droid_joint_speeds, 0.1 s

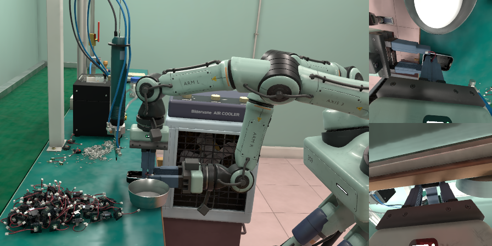R joints -40 77 -22 94 -143 77 172, 513 42 14, 100 -6 -3, 6 100 0, 44. L joints -12 67 11 39 -33 74 -70, 531 39 23, 0 0 -100, 100 -7 0, 4. Torso joints 272. Camera 567 1010 451, -12 -95 -28, -99 10 7

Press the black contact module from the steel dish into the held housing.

[0.00, 0.00, 0.00, -0.01, 0.00, -0.01, 0.00, 0.57, 0.00, 0.05, 0.00, -0.07, 0.00, 0.01, -0.02, 0.94, 0.000]
